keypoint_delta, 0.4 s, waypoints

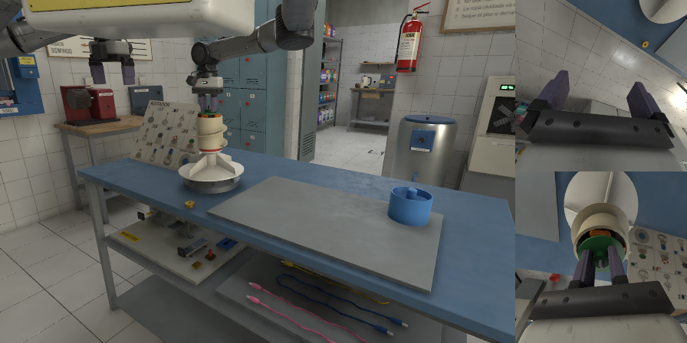R -168 123 1024, 0 100 0, -99 0 15, 24. L -418 28 888, 0 100 0, 96 0 -29, 94. Base. Camera 404, 0 33 95, 100 -1 0

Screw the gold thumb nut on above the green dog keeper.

R500500500512500498488500502 L500500500 B500500500
